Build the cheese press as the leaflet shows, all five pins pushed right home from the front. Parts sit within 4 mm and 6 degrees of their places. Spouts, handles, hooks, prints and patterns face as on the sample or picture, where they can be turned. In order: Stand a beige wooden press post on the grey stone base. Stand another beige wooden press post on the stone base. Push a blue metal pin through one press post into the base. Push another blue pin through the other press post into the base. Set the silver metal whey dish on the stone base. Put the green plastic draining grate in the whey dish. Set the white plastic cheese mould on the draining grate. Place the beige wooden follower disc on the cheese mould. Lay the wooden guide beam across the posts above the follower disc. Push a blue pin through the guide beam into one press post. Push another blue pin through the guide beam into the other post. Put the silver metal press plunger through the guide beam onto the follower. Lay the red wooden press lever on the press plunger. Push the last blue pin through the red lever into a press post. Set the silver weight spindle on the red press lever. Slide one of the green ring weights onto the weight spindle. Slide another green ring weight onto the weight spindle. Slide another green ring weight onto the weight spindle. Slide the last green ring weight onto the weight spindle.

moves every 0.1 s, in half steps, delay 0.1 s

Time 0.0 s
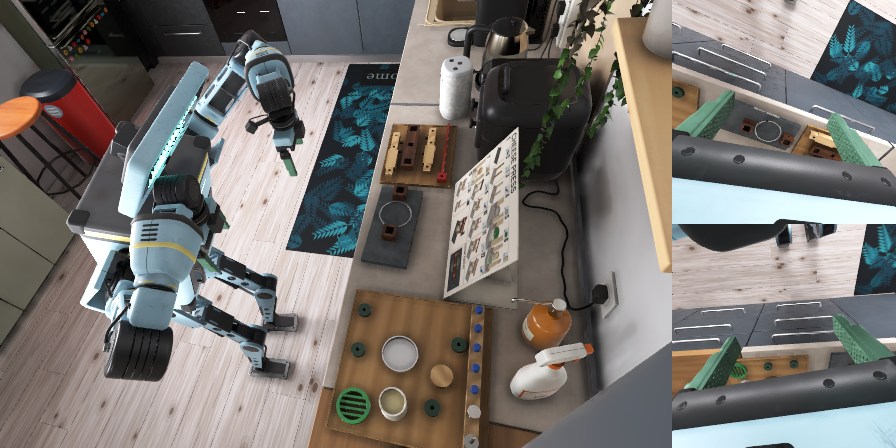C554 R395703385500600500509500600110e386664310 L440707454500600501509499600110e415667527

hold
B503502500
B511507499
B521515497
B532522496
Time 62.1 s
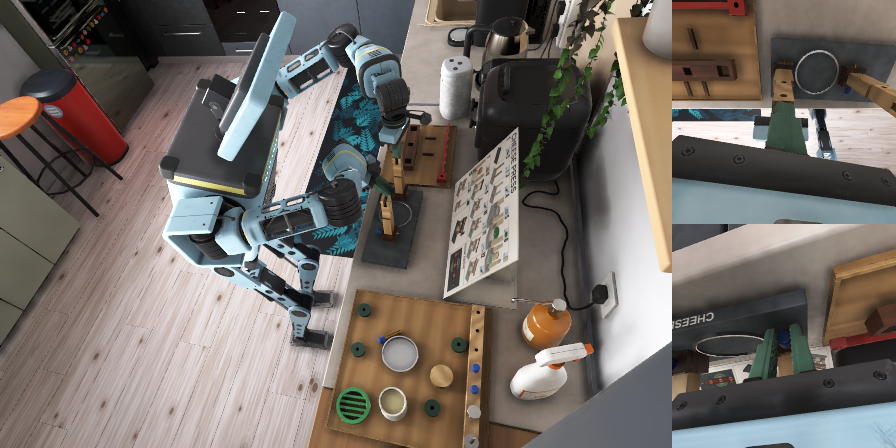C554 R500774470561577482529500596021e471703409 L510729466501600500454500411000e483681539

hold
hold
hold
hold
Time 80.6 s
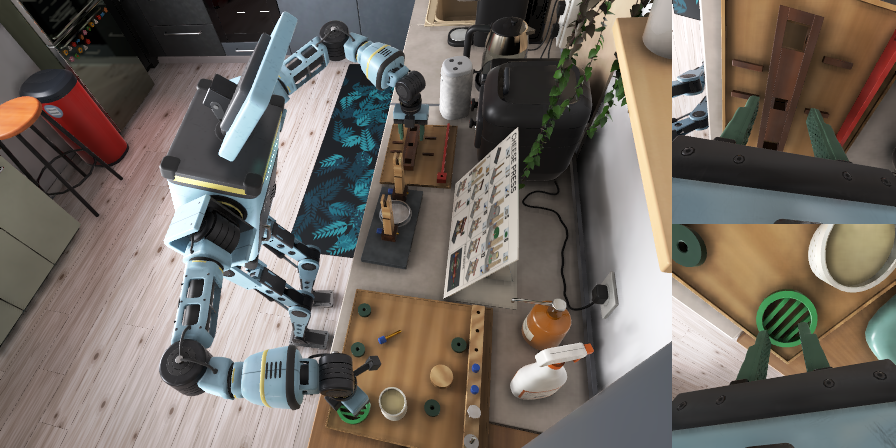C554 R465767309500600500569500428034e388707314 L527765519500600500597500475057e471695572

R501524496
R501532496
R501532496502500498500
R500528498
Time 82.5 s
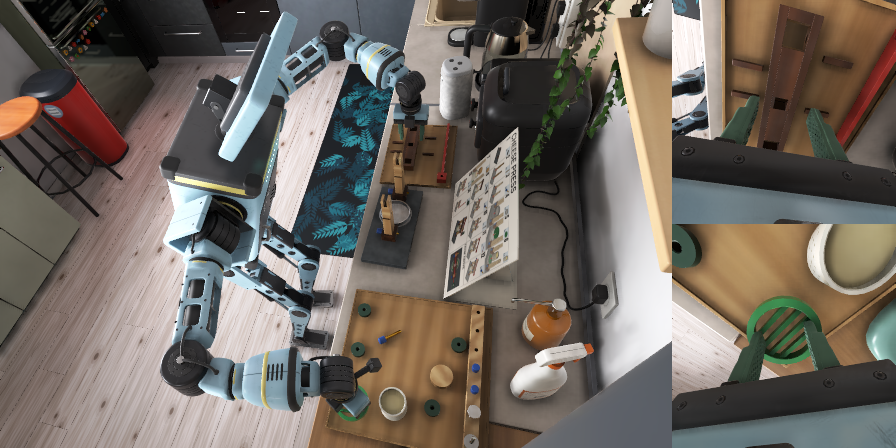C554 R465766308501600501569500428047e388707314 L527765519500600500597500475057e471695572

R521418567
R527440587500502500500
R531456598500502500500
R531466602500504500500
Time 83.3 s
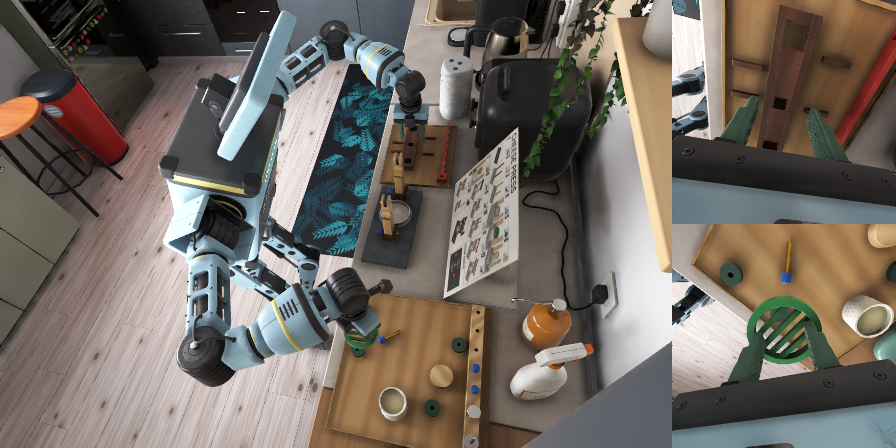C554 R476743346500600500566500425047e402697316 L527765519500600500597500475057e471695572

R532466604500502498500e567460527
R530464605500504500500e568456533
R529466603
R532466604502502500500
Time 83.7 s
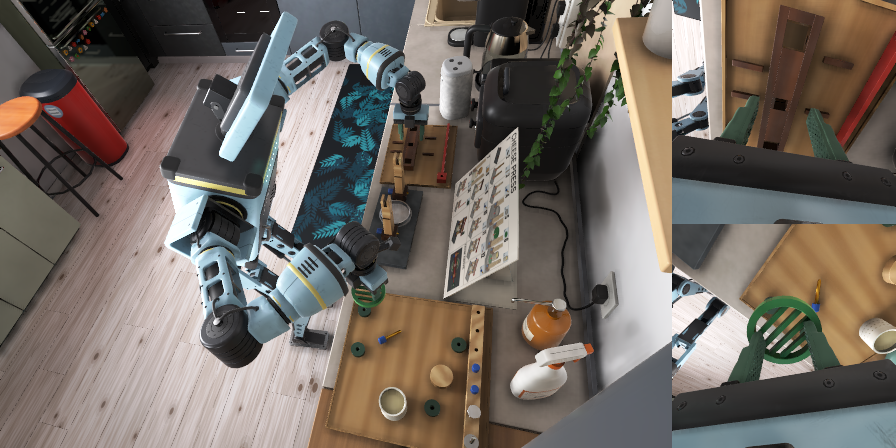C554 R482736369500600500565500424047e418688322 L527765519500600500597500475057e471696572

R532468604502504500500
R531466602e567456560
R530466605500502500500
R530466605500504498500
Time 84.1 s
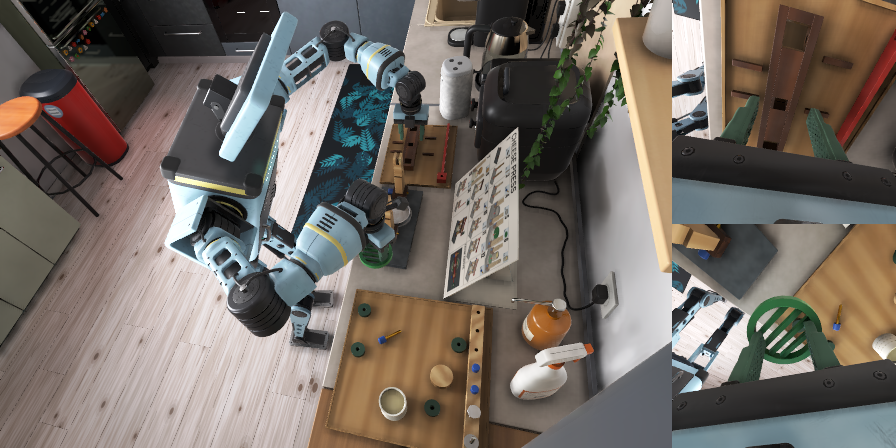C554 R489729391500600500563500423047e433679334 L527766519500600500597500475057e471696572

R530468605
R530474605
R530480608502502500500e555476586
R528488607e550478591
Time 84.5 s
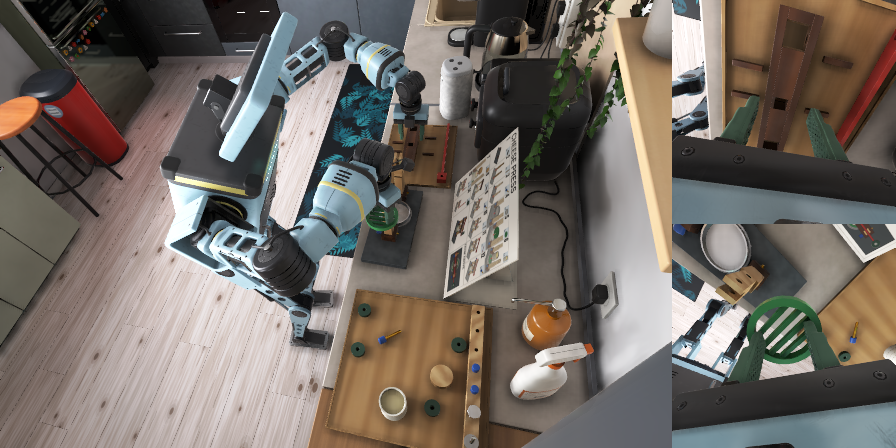C554 R495723414500600500562500421047e447672350 L527765519500600500597500475057e471696572

R528494607
R526504607
R526508605500500498500
R520528586
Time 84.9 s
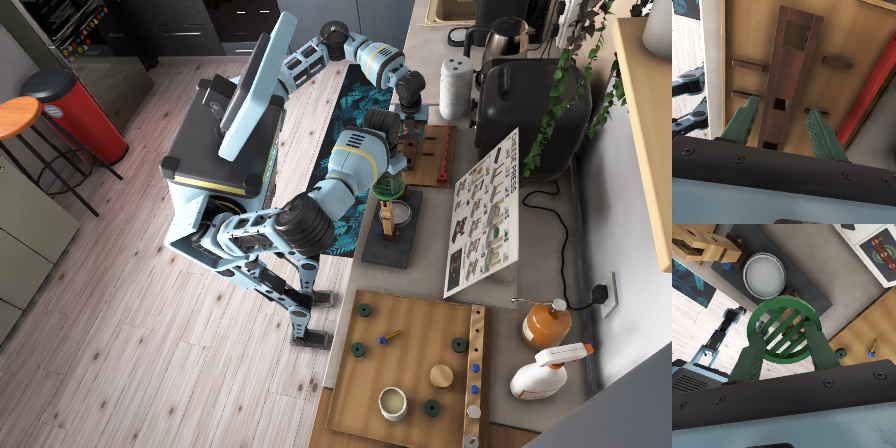C554 R500722435499600500561501421047e457669370 L527765519500600500597500475057e471695572

R514550560
R509566531
R504574510e513526506
R500578500
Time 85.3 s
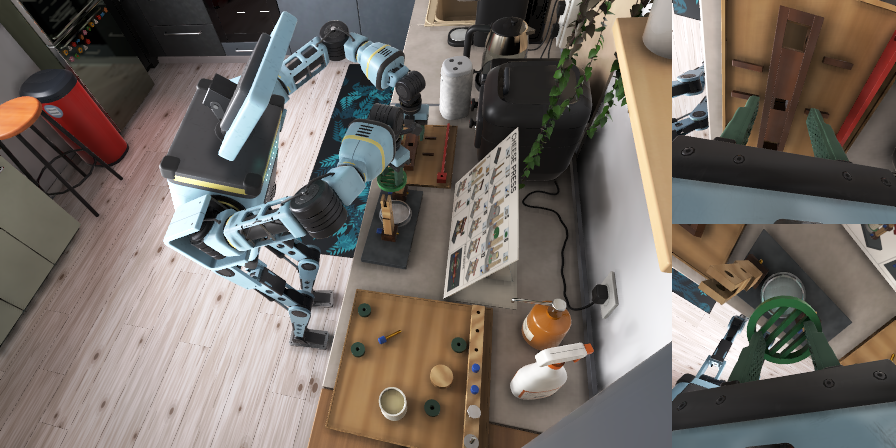C554 R503734449500600500561500421047e463674383 L527765519500600500597500475057e471695572

R500576498
R500576500
R500578500
R500578498
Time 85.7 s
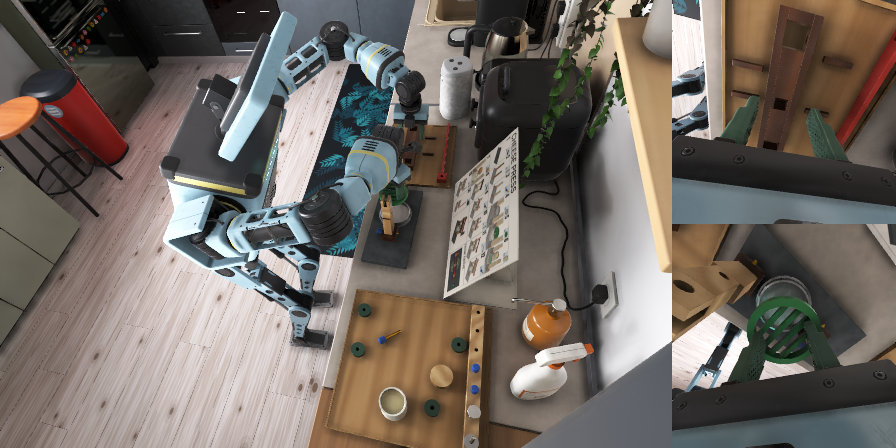C554 R503748449500600500561500421047e466681382 L527765519500600500597500475057e471695572

R500574498
R500560500
R500544502
R500524500
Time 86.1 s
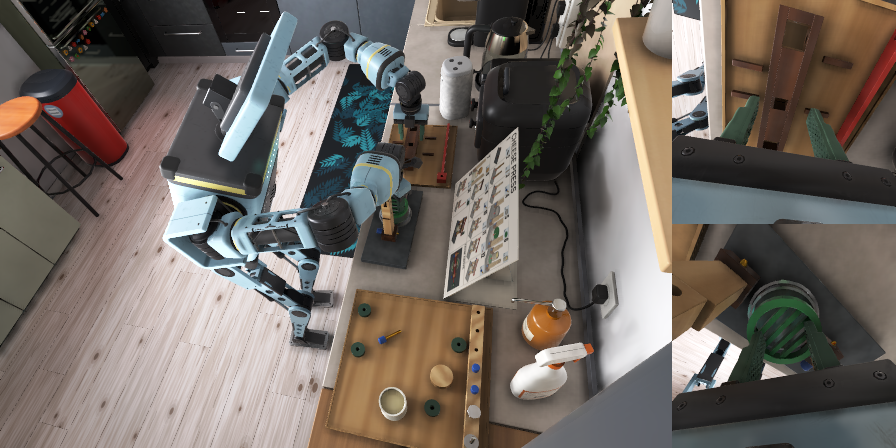C554 R503765449500600500561500421047e468689383 L527765519500600500597500475057e471695572

hold
hold
Re499490504
Re496474513
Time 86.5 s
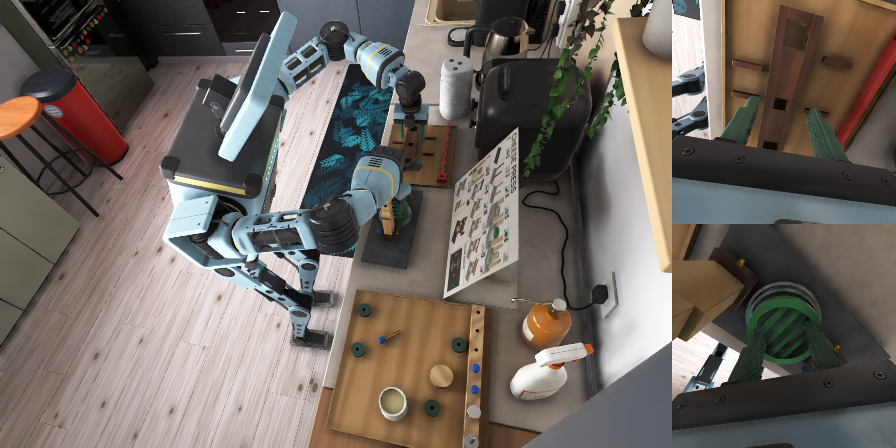C554 R503767449500600501561500421047e468690383 L527765519500600500597500475057e471695572

Re493460519
Re491458522
R500500500e490458524
Re491466522
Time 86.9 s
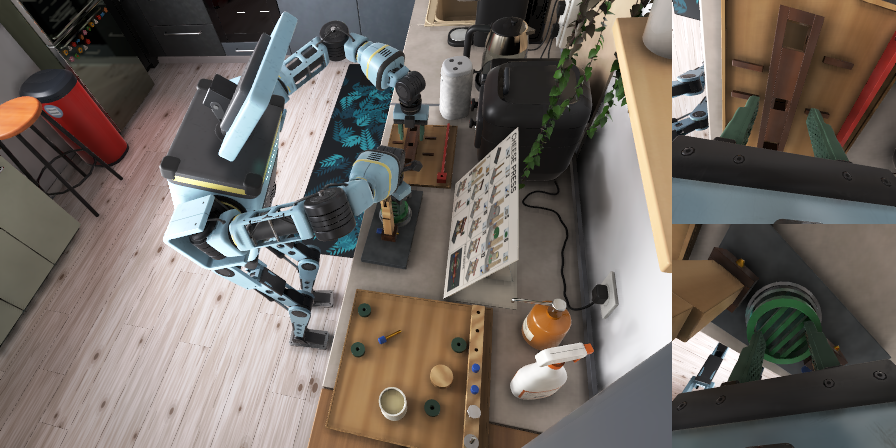C554 R503767449500600500561500421047e467684386 L527765519500600500597500475057e471696572

hold
hold
hold
R500506500
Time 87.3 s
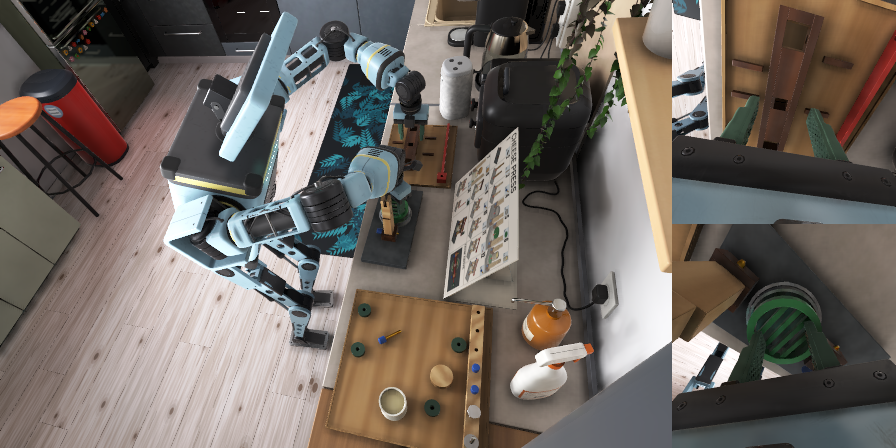C554 R503767449500600500561500421047e466679389 L527765519500600500597500475057e471696572

R500514500500498502500
R500518500
R500516500
R500516500
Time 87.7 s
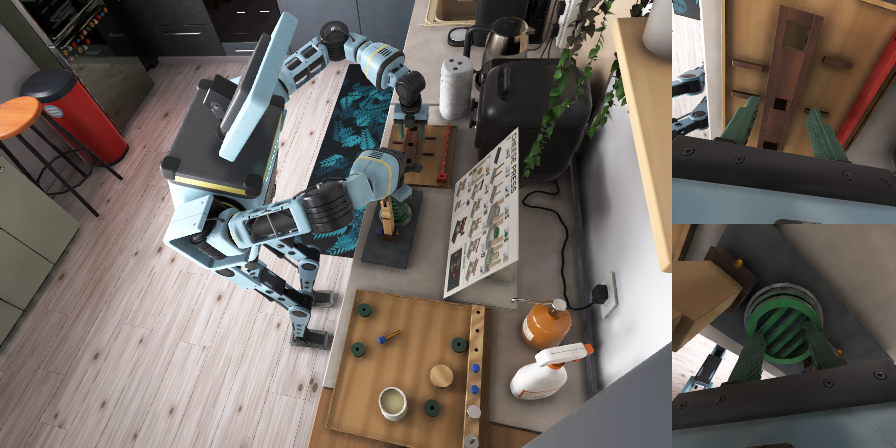C554 R503770449499600501562501421047e467681389 L527765519500600500597500475057e471696572

R500516500
R500514500
R500512500
R500508500
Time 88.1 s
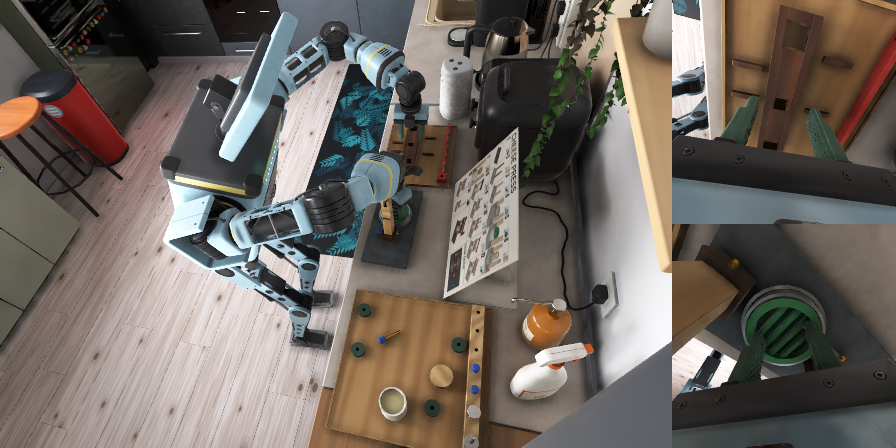C554 R503773449499600501562501421047e467683390 L527765519500600500597500475057e471696572

hold
hold
R500500500500500500494
hold
hold
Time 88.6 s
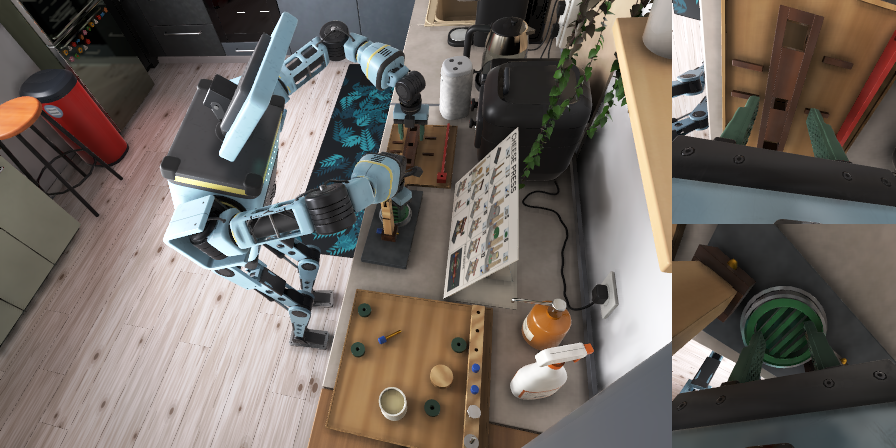C554 R503774449499600501562501421042e468684390 L527765519500600500597500475057e471696572

hold
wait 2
R500484500
R500462500
R500432500
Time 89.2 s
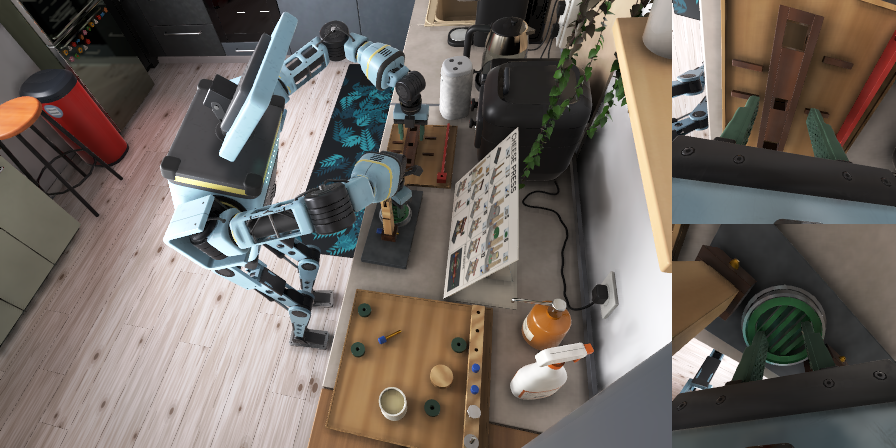C554 R503771449499600501562501421041e467683390 L527765519500600500597500475057e471696572

R500410500
R500396500
R500394500
R500392500e473448496
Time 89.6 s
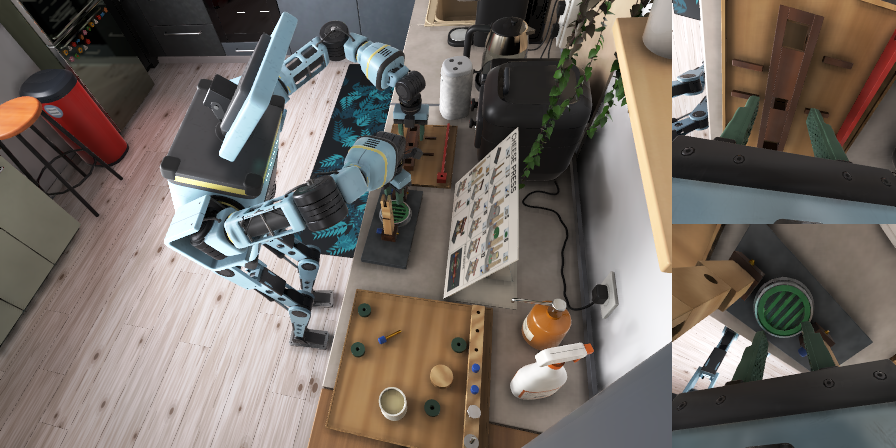C554 R503752449499600500562501421041e464674387 L527765519500600500597500475057e471696572

R499392496
R495398483500502500500
R489414461
R484442430500500502500
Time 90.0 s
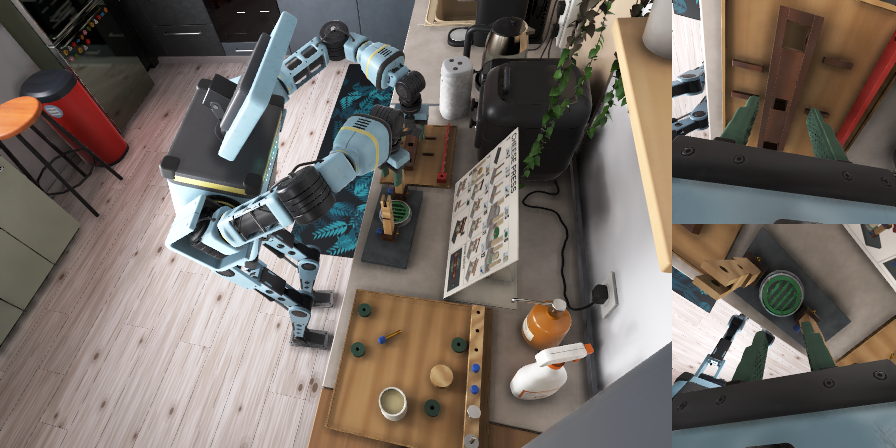C554 R502729447500600500561501421041e458664385 L527765519500600499597500475057e471695572

R480476404
R478494392
R478500392500500500540e457498412
R482506395500500500540e456502420
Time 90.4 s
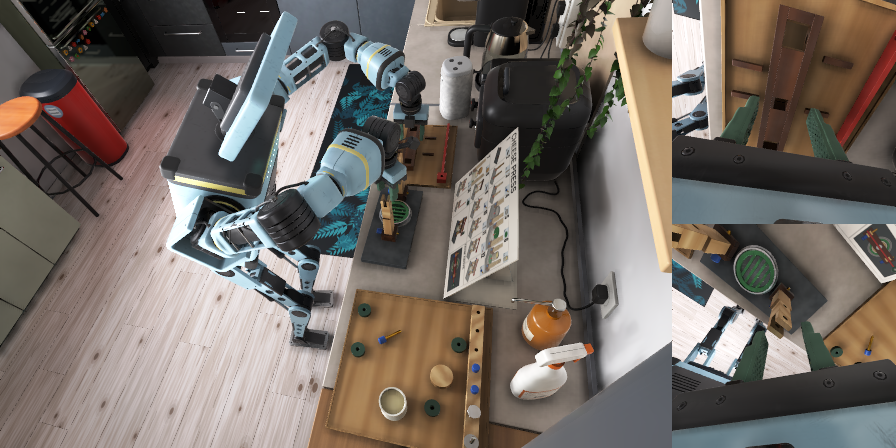C554 R498724426499600501561501421041e451661369 L527765519500600500597500475057e471695572

R484510395498500500538e457512422
R488518392e459520426
R492522392
R492522394e461542427
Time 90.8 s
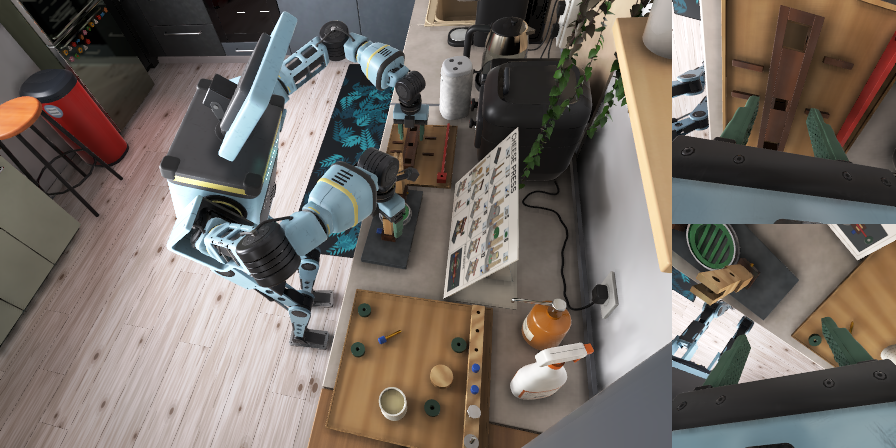C554 R495726403499600500561501421085e441663351 L527765519500600499597500475057e471695572

R492526394e460548430
R492524394
R492522394
R493528396
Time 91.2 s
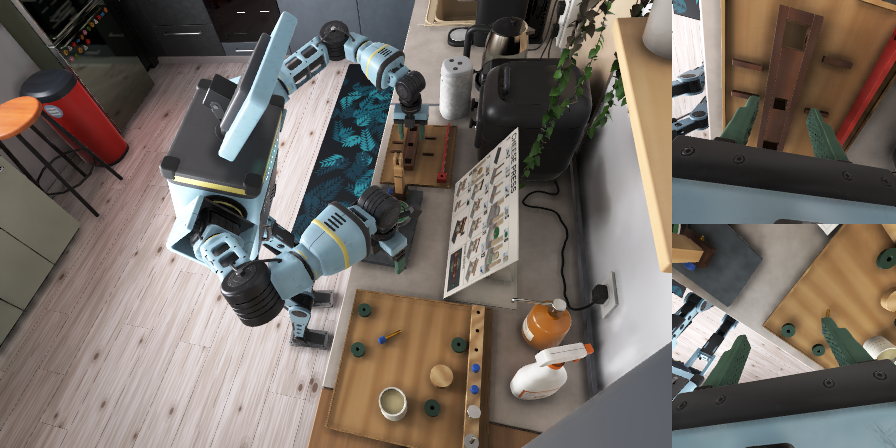C554 R494731380500600501561501421085e432672337 L527765519500600500597500475057e471695572

R493530396
R493532396e461546460
R493534396498502500500e460544464
R493534396
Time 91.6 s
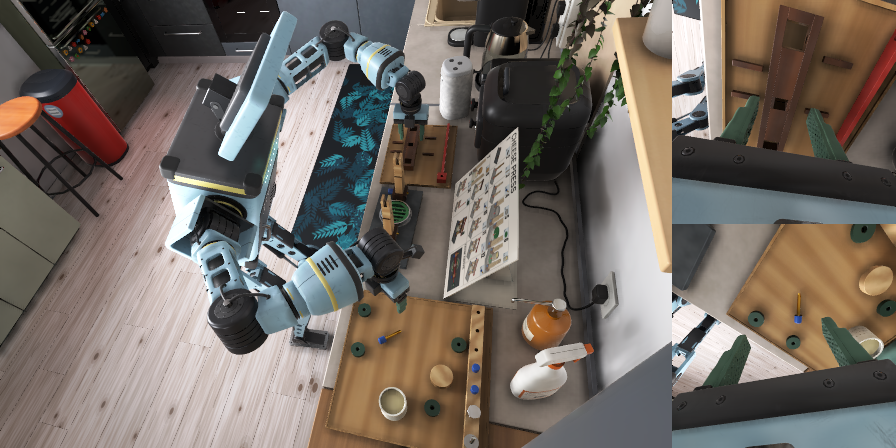C554 R493737361500600501561501421085e423681327 L527765519500600499597500475057e471695572

R493536398
R493536400
R491538398500500500500
R491540398
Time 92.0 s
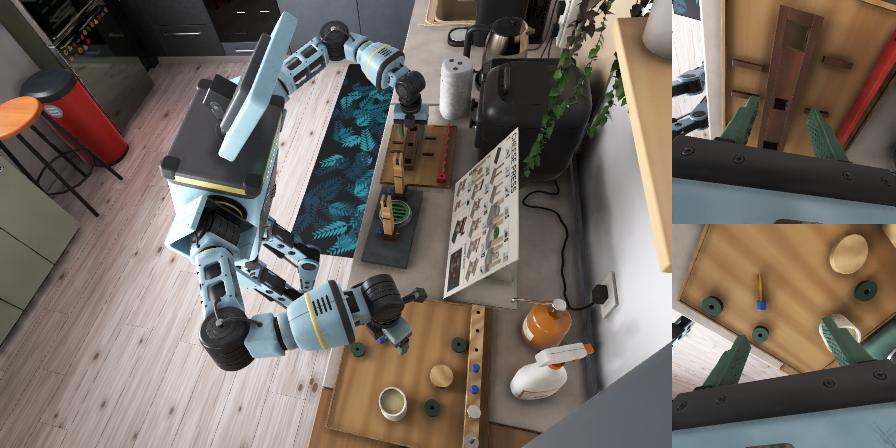C554 R492746335500600500561500421085e416689321 L527765519500600500597500475057e471695572

R493540400
R494538404e495512495
R493534410
R495524432
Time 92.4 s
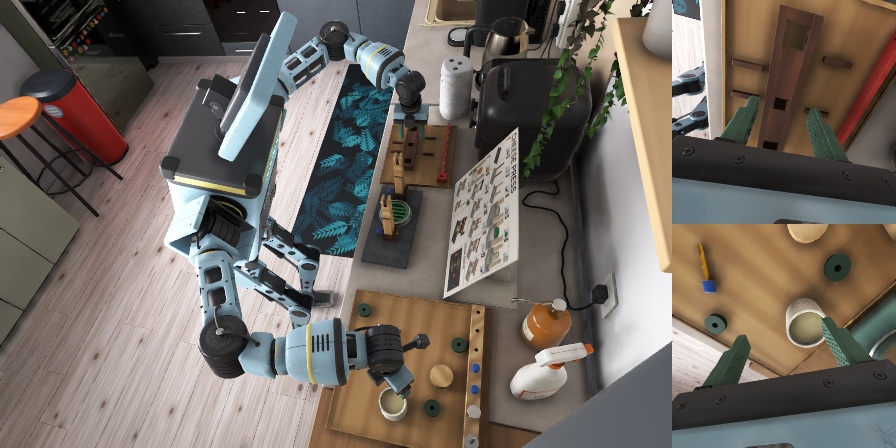C554 R490754314500600501561501421085e413694319 L527765519500600500597500475057e471695572

R496518454
R499506480
R499502494
R500500500
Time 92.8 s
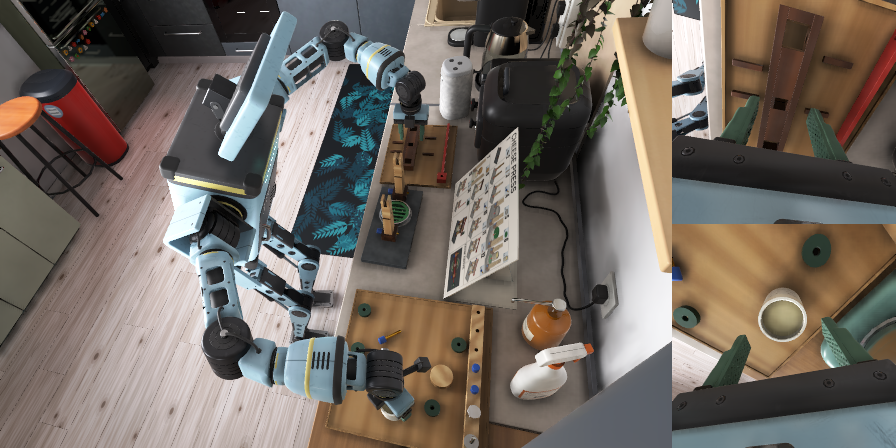C554 R490757306500600501561500421085e414696319 L527765519500600500597500475057e471695572

hold
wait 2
R502512502
R503524504
R503532504
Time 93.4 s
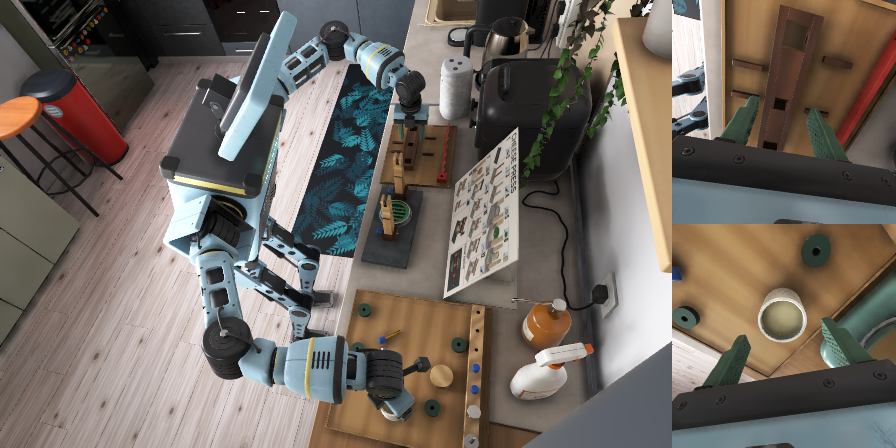C554 R490758306500600500561500421085e414696319 L527765519500600500597500475057e471695572

R503534504500500498500
R502534502
R500532500
R500528500
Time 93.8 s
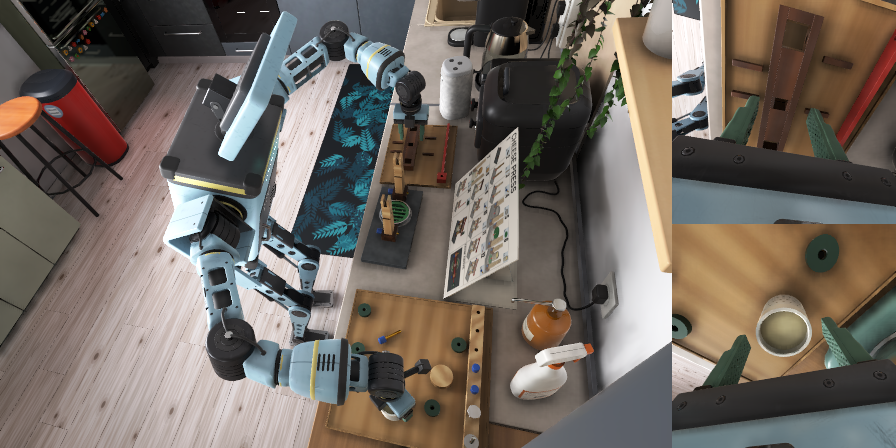C554 R490765306501600500561500421085e414698319 L527765519500600500597500475057e471695572

R500522500
R500512500
hold
hold
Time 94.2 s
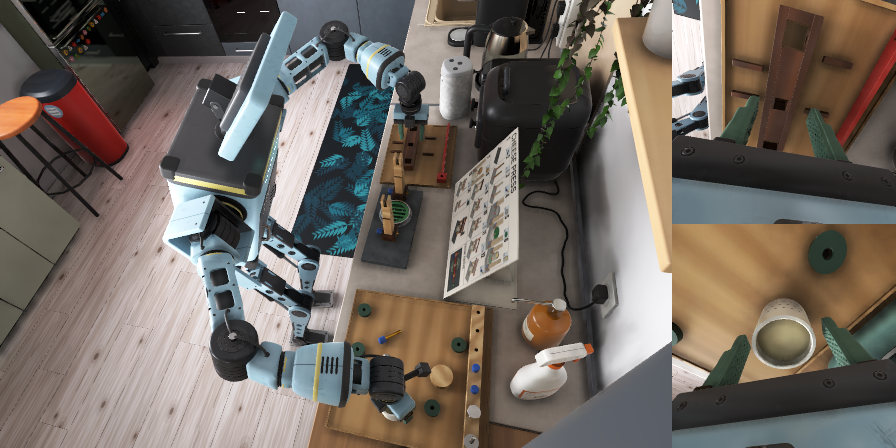C554 R490770306501600500561500420085e415700319 L527765519500600500597500475057e471695572

R500500500500500500474
hold
hold
R500500500
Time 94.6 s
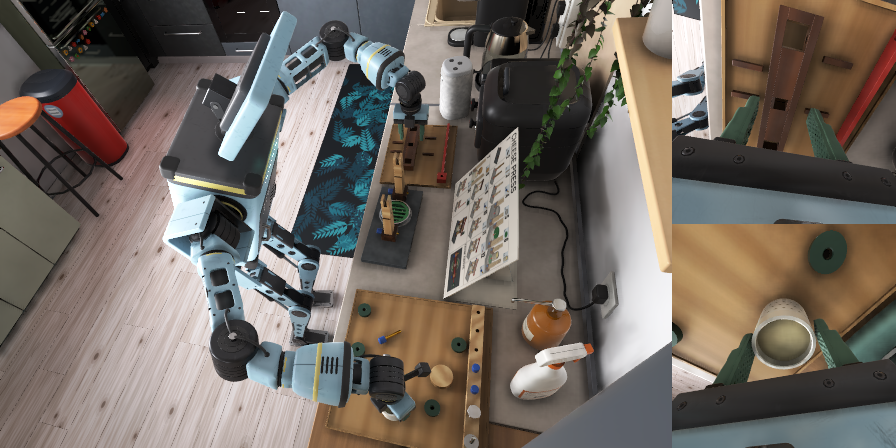C554 R490770307501600500561500420065e415700319 L527765519500600500597500475057e471695572

hold
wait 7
R500484500
R500462502
R501430506
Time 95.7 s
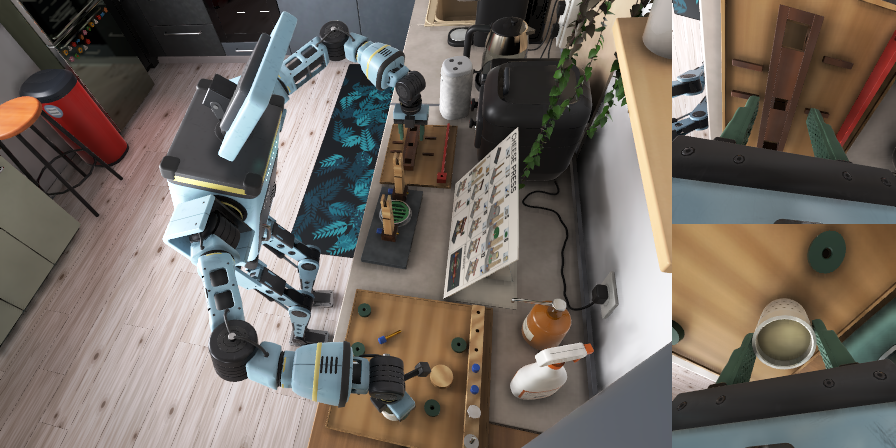C554 R490768306501600500561500420065e415699319 L527765519500600500597500475057e471695572

R501408516
R503404542502500500500
R505418566
R507438588
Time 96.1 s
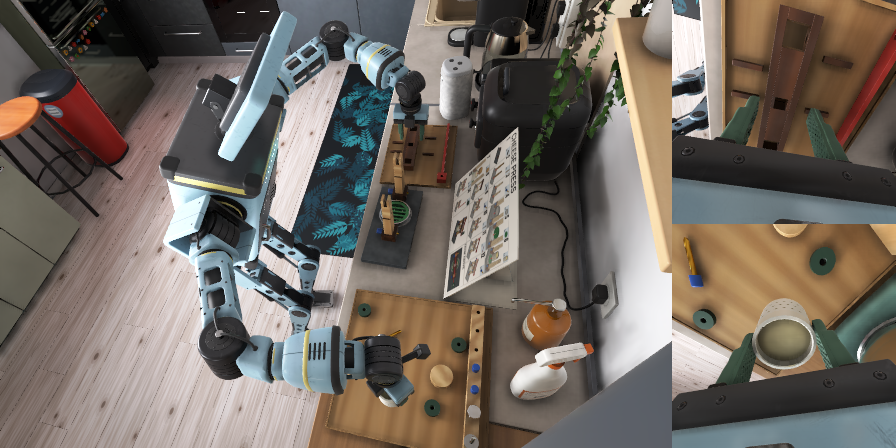C554 R490750313501600501561500420065e413695319 L527765519500600500597500475057e471695572

R507454602
R508464606
R508466606
R506466607e525472516
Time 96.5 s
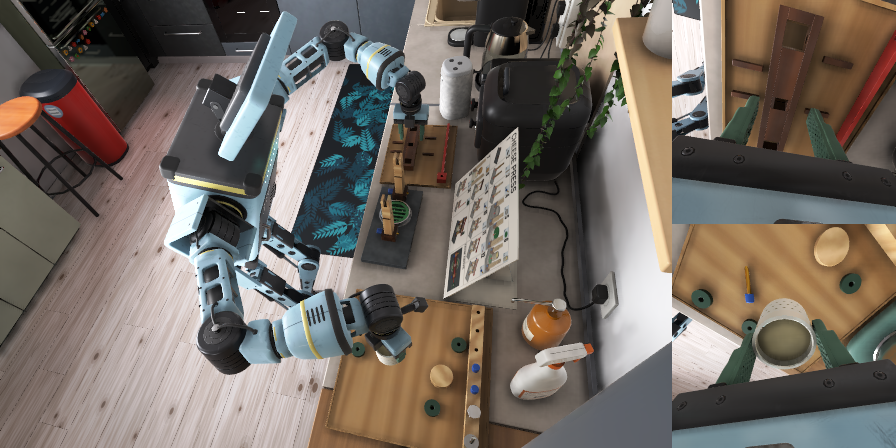C554 R492740334501600500561500421065e414691320 L527765519500600500597500475057e471695572

R506464608e530464521
R508466606
R508466608
R506464608
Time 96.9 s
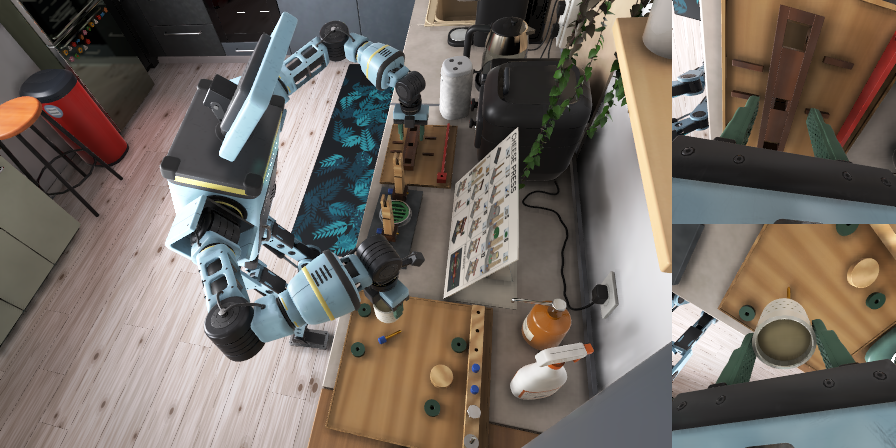C554 R493733357501600500561500420065e421684325 L527765519500600500597500475057e471696572

R506464608
R506464607e546462543
R508464606e545458549
R508466606e545462553
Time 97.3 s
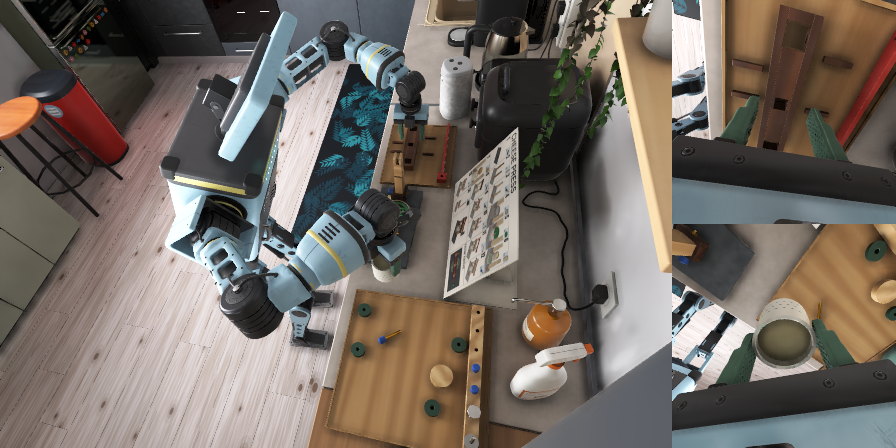C554 R493726378500600500561500421065e430677332 L527765519500600500597500475057e471695572

R506468607e546466557
R508464606e545466563
R508468606e544466570
R510476608e545472576
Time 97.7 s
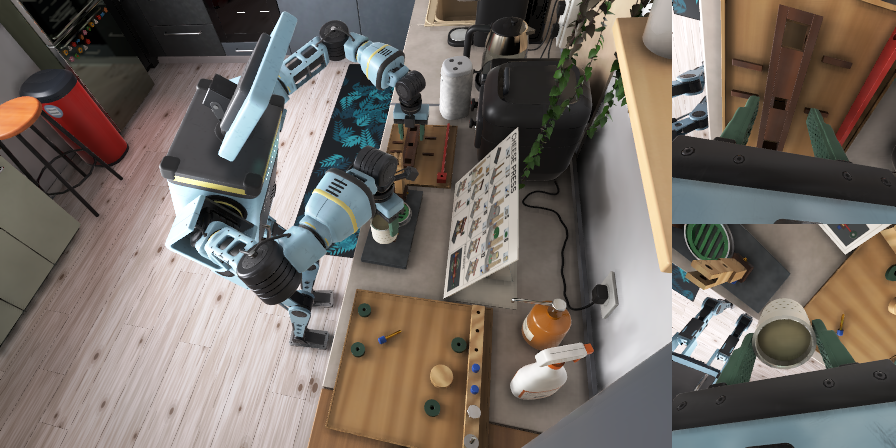C554 R495718404500600500561500421065e440669345 L527765519500600500597500475057e471695572

R514478609e544476580
R519488610e545484586
R522494610e541490588
R524502607e540496593
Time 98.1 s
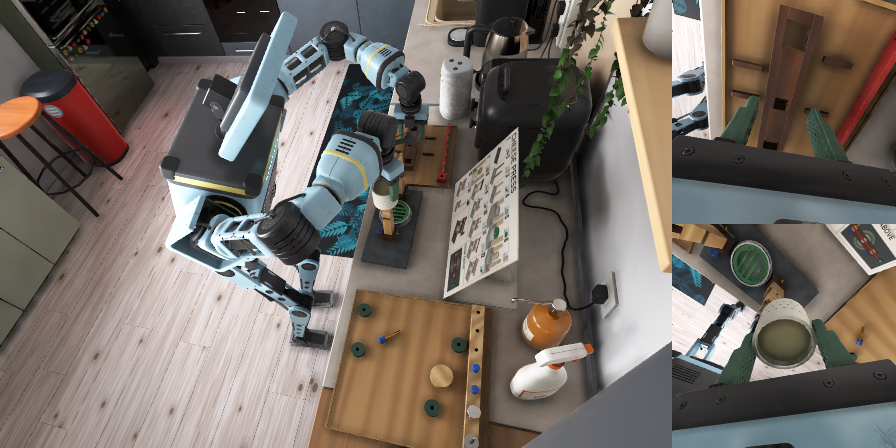C554 R498715427500600500561501421065e450664363 L527765519500600500597500475057e471695572

R523510602500498498500e535504589
R518530580e530512572
R513552555e524520547
R509566527
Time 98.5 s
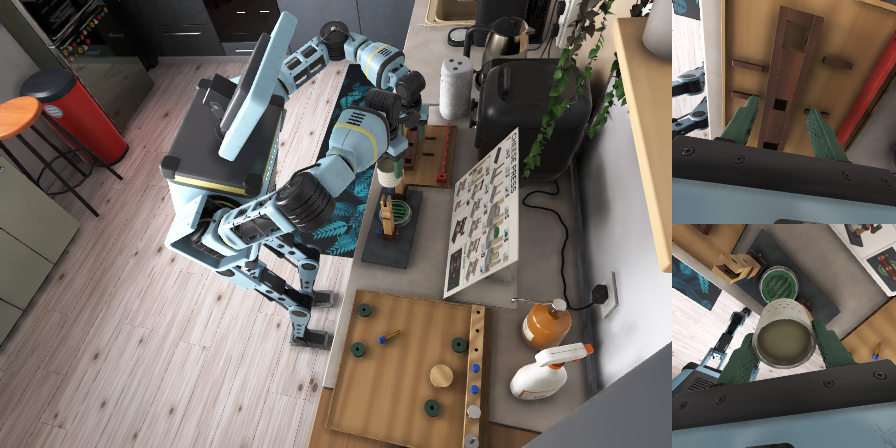C554 R502720447500600500561500421065e458665381 L527765519500600500597500475057e471695572

R503574508
R500576500
R500574498500500500500
R500574498
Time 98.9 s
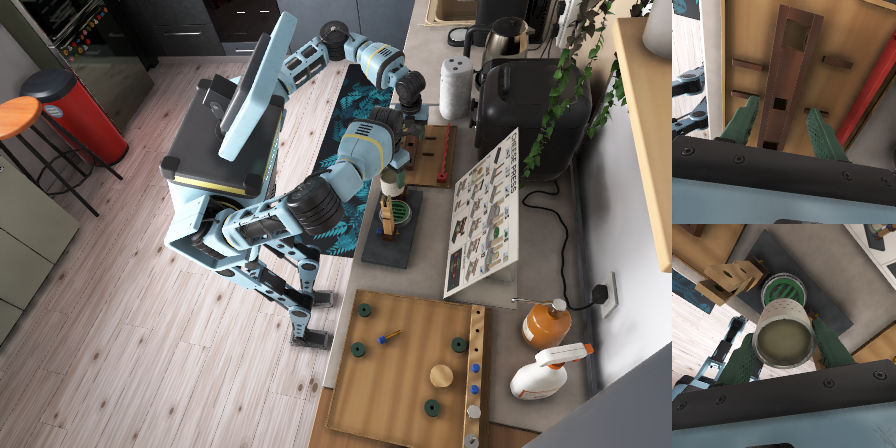C554 R503736449500600500561500421065e462671384 L527765519500600500597500475057e471695572

R500574500
R500574500
R500572500
R500560500e509522507
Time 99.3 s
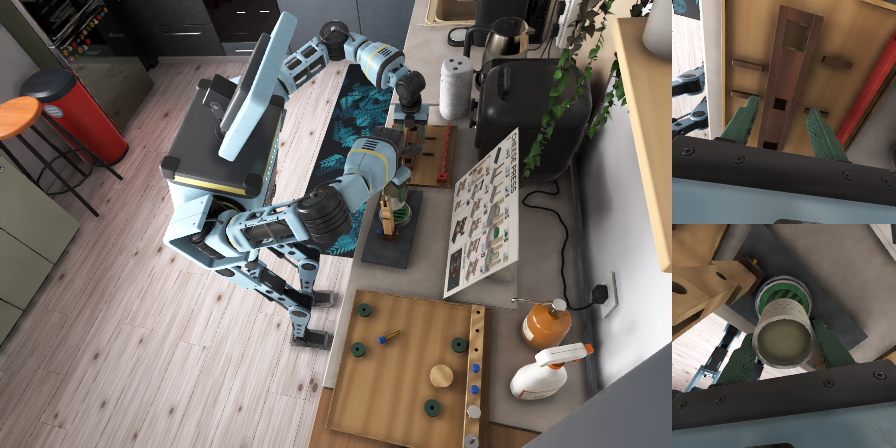C554 R503752449500600500561500421065e465679383 L527765519500600500597500475057e471695572

R500544500
R498522500
hold
hold
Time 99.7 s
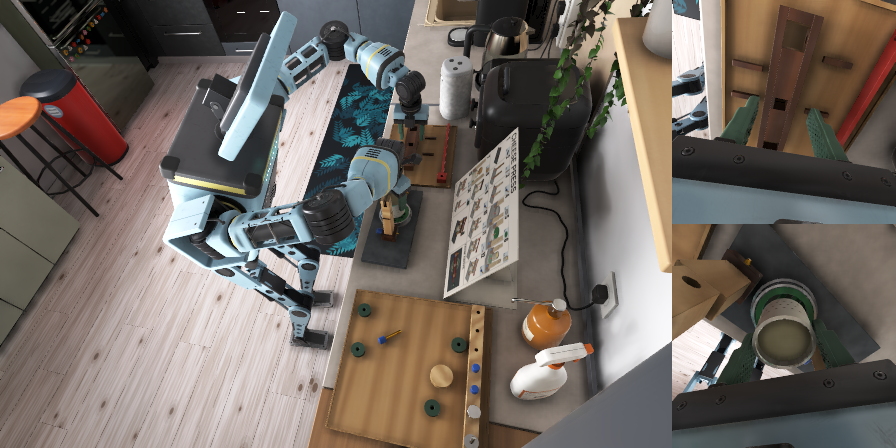C554 R503760449500600500561500421065e467683384 L527765519500600500597500475057e471695572

hold
R502504500498500502500
R502512500
R502516500
R502514498
